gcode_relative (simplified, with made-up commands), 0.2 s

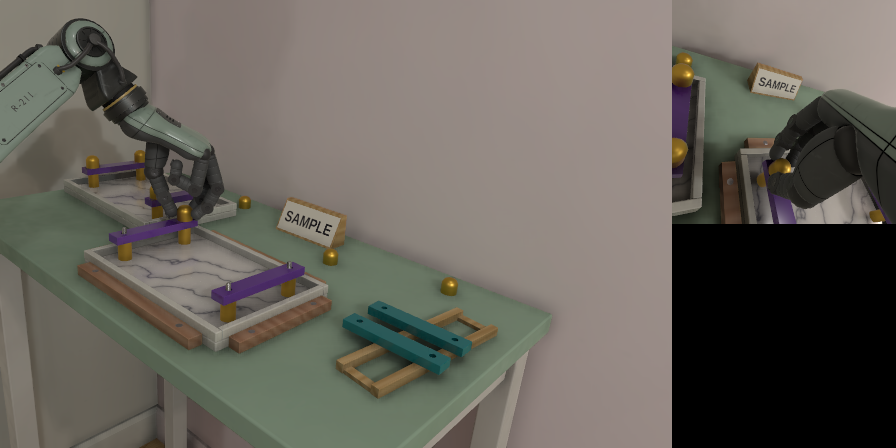R 613 92 936, 4 -2 -100, 84 -55 4, 16, tips 19 38 148, 32 71 149, 6 76 150, -14 51 67. Camera 152 -648 1228, 70 63 -33, 69 -72 9

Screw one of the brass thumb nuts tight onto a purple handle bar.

G91 G1 X0.1 Y-0.4 Z0.0 A0.0 B0.0 C0.0 S16.0
M100 (index) 0.4 1.3 0.2
M100 (middle) 0.0 1.2 0.3
